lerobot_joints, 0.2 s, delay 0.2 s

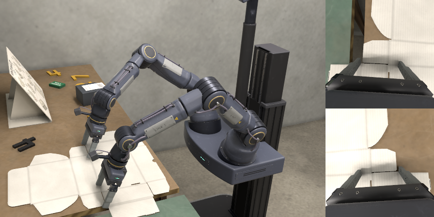R joints -4 55 24 69 -56 53 47, 659 -58 18, 38 3 -92, -2 -100 -5, 110. L joints 2 46 -2 68 -18 43 0, 673 245 16, 38 -7 -92, -7 -100 5, 110. Torso joints 403. Base. Camera 905 1285 844, -36 -83 -43, -92 39 2
{"right_j1.pos": -4.4, "right_j2.pos": 55.5, "right_j3.pos": 24.0, "right_j4.pos": 68.5, "right_j5.pos": -55.9, "right_j6.pos": 53.3, "right_j7.pos": 46.6, "right_grip.pos": 100, "left_j1.pos": 1.6, "left_j2.pos": 46.4, "left_j3.pos": -2.1, "left_j4.pos": 68.2, "left_j5.pos": -17.7, "left_j6.pos": 43.3, "left_j7.pos": 0.4, "left_grip.pos": 100, "t1.pos": 402.7, "forward.pos": 0.0, "left.pos": 0.0, "turn_left.pos": 0.0}

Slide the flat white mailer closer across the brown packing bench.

{"right_j1.pos": -4.1, "right_j2.pos": 50.3, "right_j3.pos": 23.4, "right_j4.pos": 78.8, "right_j5.pos": -56.4, "right_j6.pos": 49.7, "right_j7.pos": 50.6, "right_grip.pos": 100, "left_j1.pos": 0.4, "left_j2.pos": 39.4, "left_j3.pos": -4.1, "left_j4.pos": 81.0, "left_j5.pos": -18.5, "left_j6.pos": 37.8, "left_j7.pos": 3.7, "left_grip.pos": 100, "t1.pos": 402.6, "forward.pos": -0.1, "left.pos": 0.0, "turn_left.pos": 0.0}
